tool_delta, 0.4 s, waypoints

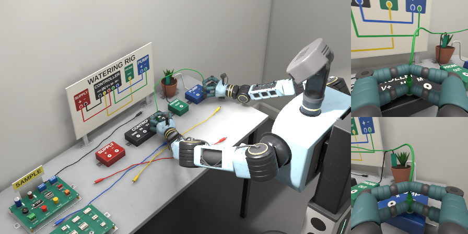R 97 1270 1777, -92 2 39, 39 -1 92, 0, tips 19 -5 108, 19 5 109, -19 9 107, -19 -9 107. L -114 1272 1549, -46 2 89, 89 1 46, 0, tips 19 5 109, 19 -5 109, -19 -9 108, -19 9 108. Base. Camera 1340, -1 64 77, 100 2 0

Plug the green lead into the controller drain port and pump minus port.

R500500501500499500500t500517482i500477471m500477474r500522475 L499499500500499500500t500483481i500524470m500523473r500477474 B500500500
